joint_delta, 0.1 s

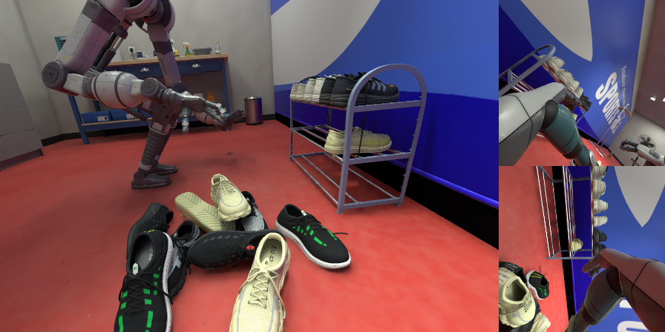R joints -3 3 26 125 -5 -17 -32, 402 -527 387, 33 -75 -57, 94 29 15, 119, tips 21 -14 152, 30 130 154, 6 130 154. L joints 40 30 -37 77 -18 59 110, 521 43 336, -18 -98 4, -92 15 -37, 119, tips 21 13 152, 30 -130 154, 6 -130 154. Torso joints 152. Camera 488 -1363 501, 8 94 -33, 99 -11 -8

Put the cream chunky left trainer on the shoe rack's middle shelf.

R501501502508498502508500t500500500i500500500m500500500 L505509497517508492494500 T477
